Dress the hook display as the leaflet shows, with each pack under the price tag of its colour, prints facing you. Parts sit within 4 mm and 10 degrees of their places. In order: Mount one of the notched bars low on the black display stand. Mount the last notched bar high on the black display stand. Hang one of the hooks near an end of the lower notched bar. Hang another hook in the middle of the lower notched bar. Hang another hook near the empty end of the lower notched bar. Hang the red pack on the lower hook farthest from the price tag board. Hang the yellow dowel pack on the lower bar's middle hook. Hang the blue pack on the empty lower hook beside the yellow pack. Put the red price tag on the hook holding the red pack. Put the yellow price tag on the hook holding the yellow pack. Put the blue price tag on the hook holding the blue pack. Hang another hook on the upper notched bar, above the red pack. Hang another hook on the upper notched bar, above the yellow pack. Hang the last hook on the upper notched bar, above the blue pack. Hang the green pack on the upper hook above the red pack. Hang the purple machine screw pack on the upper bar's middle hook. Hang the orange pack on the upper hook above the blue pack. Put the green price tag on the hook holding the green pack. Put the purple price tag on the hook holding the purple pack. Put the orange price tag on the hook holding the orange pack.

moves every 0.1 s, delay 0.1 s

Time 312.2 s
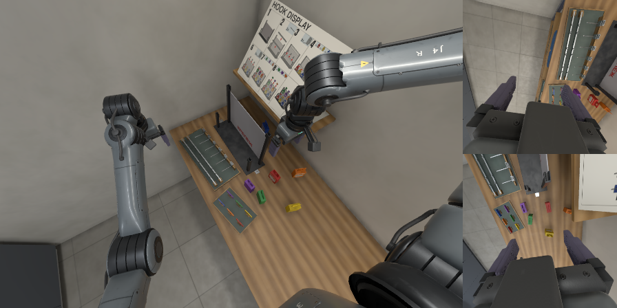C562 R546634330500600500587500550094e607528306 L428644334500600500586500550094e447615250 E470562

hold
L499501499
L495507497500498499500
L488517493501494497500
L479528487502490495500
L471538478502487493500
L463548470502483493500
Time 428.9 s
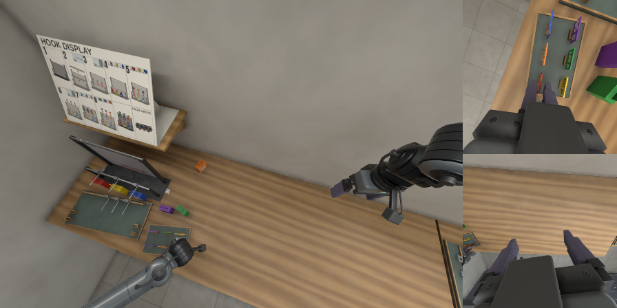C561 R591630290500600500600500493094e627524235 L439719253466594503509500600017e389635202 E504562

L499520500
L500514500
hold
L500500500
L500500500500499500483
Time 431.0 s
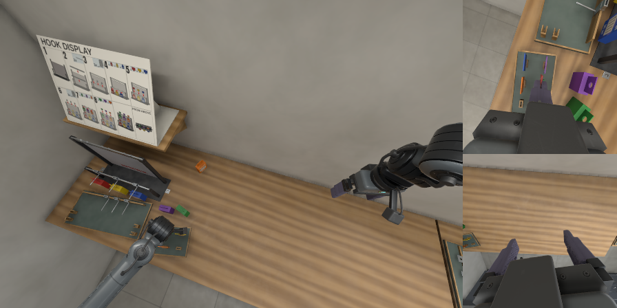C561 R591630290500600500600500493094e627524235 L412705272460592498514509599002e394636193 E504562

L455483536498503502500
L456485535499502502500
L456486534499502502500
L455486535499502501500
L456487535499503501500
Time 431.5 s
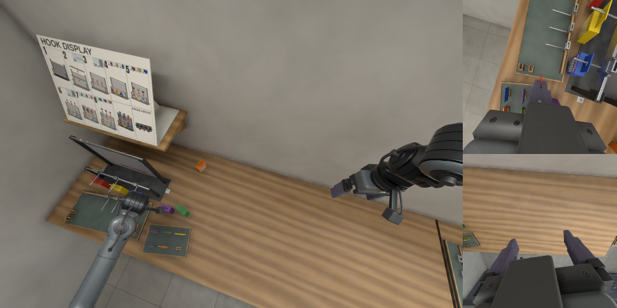C561 R591630290500600500600500493094e627524235 L390698289458591497518512598002e401641202 E504562

L457487536499503500500
L456487536500502500500
L457488536501502500500
L457489536501503499500
L456490537501503498500
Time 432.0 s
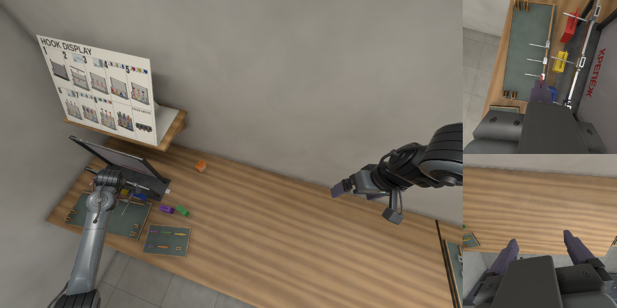C561 R591630290500600500600500493094e627524235 L366691309459591498523512597002e401642220 E504562

L457491537501503498500
L457491537502503498500
L457492537503503498500
L458495536503503497500
L461498533503503497500
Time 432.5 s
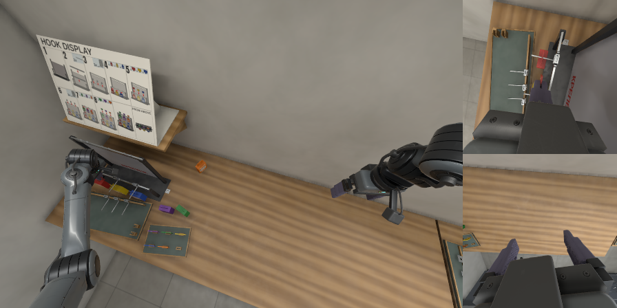C561 R591630290500600500600500493094e627524235 L343688329464593503529508596002e396633244 E504562

L471500524502502498500
L483503515501502499500
L492504507
L496502503
hold
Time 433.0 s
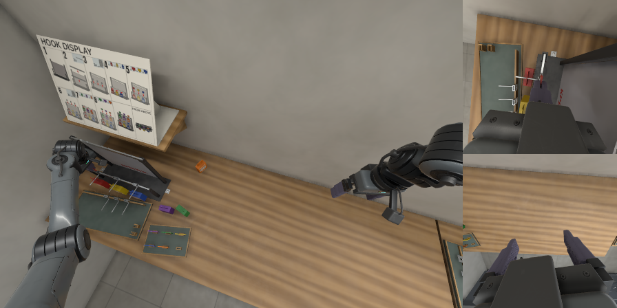C561 R591630290500600500600500493094e627524235 L333688337466594506531505595002e392624254 E504562

hold
hold
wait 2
L500502500501500500500
L500504500
L500505499501501501500
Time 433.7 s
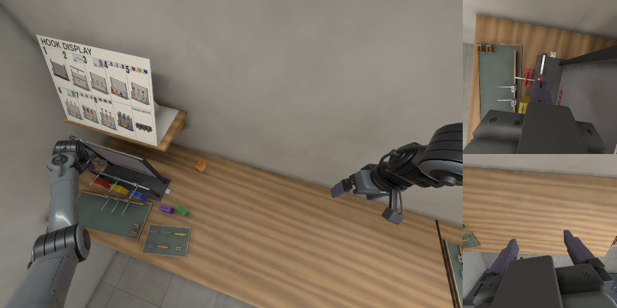C561 R591630290500600500600500493094e627524235 L333689337466594507531504595002e393625254 E504562

L500505500
L500506500
L500506501
L500506500
L500504500
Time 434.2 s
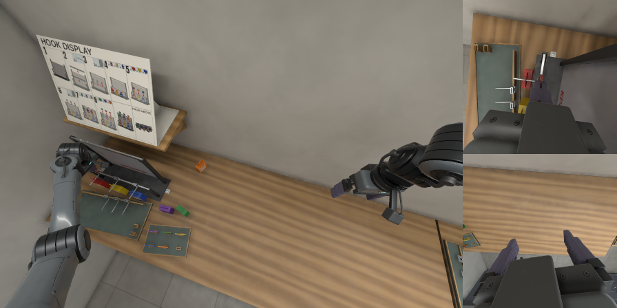C561 R591630290500600500600500493094e627524235 L333693337466594508532504595002e393625254 E504562

L500502500
L500501500
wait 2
L500501500500500500510
L500501500500500500508
hold
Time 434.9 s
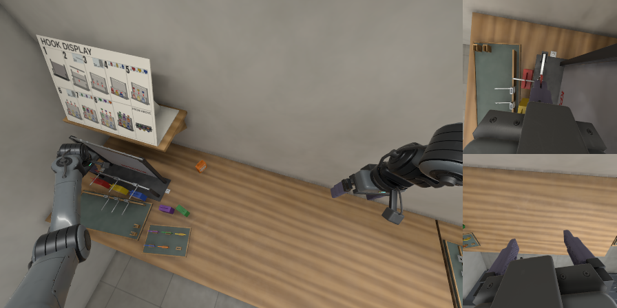C561 R591630290500600500600500493094e627524235 L333693337466594507532504595002e393625254 E504562

hold
L500500501
L500500502
L501499503
L501499503
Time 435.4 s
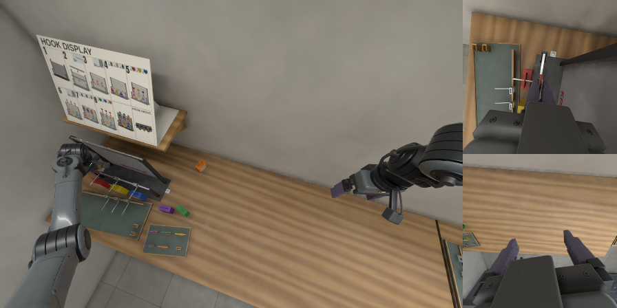C561 R591630290500600500600500493094e627524235 L333693338466594507532504595009e393624255 E504562

hold
L500501500
L500501499
hold
L500500499
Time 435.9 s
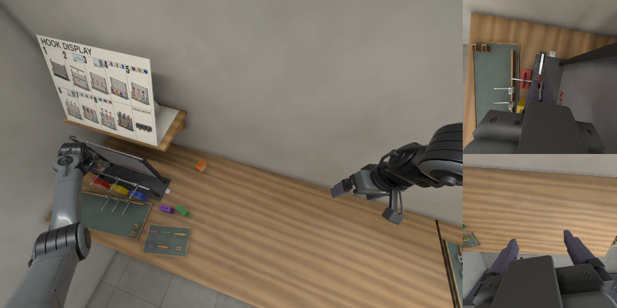C561 R591630290500600500600500493094e627524235 L334693338466594507532504595009e393624255 E504562

hold
hold
hold
L500486500500500500508
L502473498e497503492
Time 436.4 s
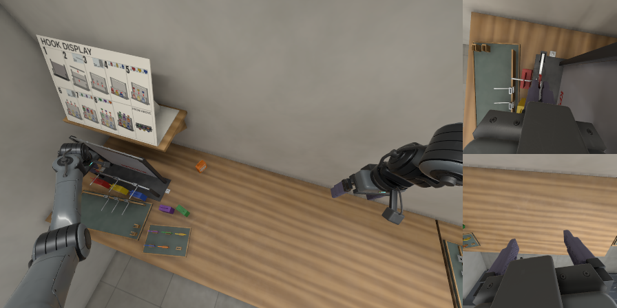C561 R591630290500600500600500493094e627524235 L334691337466594507532504595009e393625254 E504562

L513478492501498498500e504512485
L527492484502495496500e514523479
L542503475502495495500
L548507469502496496500
L550510467501496497500
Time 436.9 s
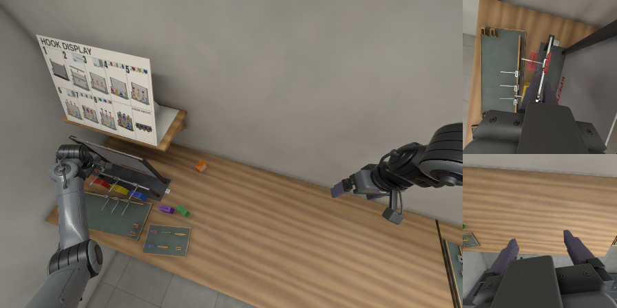C561 R591629290500600500600500493094e627524235 L352686326471595509525499597017e402637240 E504562

L550512467501496497500
L550513468501497497500
L550514468501497497500
L550514468500497497500
L550515468500498496500
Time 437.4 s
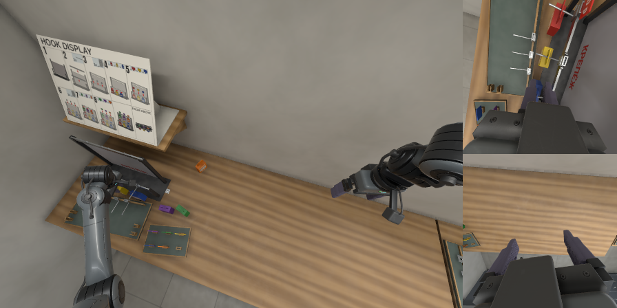C561 R591629290500600500600500493094e627524235 L377693310475596509520496598017e416647218 E504562

L549516468499498496500
L549517468499498496500
L548517468499498496500
L548518468499498495500
L548518468499498495500
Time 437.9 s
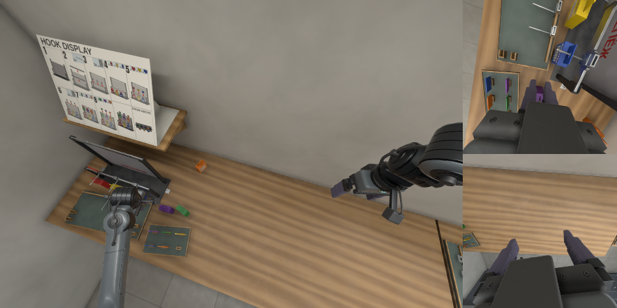C561 R591629290500600500600500493094e627524235 L404702292482598507516496599017e424648198 E504562

L548519469498498495500
L547520468498498494500
L547521469498498493500
L546522469497498493500
L542521472497498493500
